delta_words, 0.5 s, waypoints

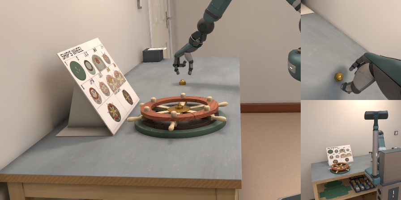R 128 359 1852, 0 100 0, -86 1 52, 28, tips 15 17 124, 15 76 125, 6 43 74. Base. Camera 417, -2 25 97, 100 7 0

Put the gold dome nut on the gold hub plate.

R left 9 down 42 near 5 ccw 1 close 1t500499500i500500500m500500499
